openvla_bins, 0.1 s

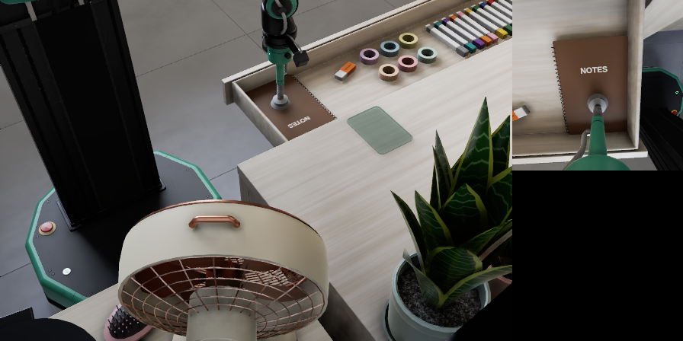R 55 -152 1368, 4 67 74, -85 41 -32, 40. Camera 1597, -4 -66 -75

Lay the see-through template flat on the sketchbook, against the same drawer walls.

130 125 122 128 128 128 255
